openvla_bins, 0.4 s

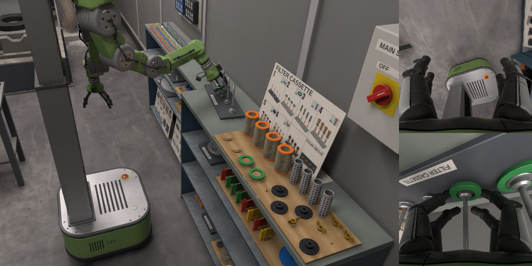R 128 -214 1766, 57 72 39, 13 -56 82, 53, tips 18 -34 146, 18 35 146, -18 18 144, -18 -18 144. L -593 -166 2054, -3 82 57, 100 3 1, 126, tips 18 74 147, 18 -74 147, -18 -74 147, -18 74 147. Base. Camera 1622, 3 -82 -57

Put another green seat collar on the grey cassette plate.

127 129 128 128 128 128 118 128 121 129 128 137 129 128 130 128 128 126 128 128 128 128 128 128 128 255 128 128 128 128 128 128 128 128 128 128 128 128 128 128 128
